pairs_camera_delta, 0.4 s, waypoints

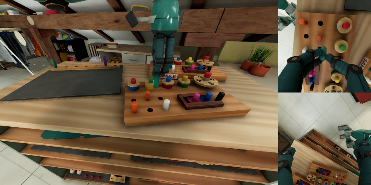R 386 -6 -156, 0 81 59, -85 31 -43, 126, tips 0 -75 146, 12 74 147, -12 74 147. L 54 -68 281, 0 81 58, -10 -58 81, 5, tips 0 10 145, 12 -11 147, -12 -12 147. Base. Head 46 36. Camera 238, 0 -81 -59

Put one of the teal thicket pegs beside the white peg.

R: position x=+0 y=+0 z=-1 rotation rx=+0.1 ry=-0.2 rz=+0.3 | L: position x=+16 y=+30 z=+6 rotation rx=+0.6 ry=-0.5 rz=-0.2 grip=-5 thumb thumb_x=+0 thumb_y=-9 thumb_z=-4 index index_x=+0 index_y=+6 index_z=-2 middle middle_x=+0 middle_y=+8 middle_z=-3 | base forward=+0 left=+0 turn_left=+0.0 | head pan=-1.0 tilt=-0.5
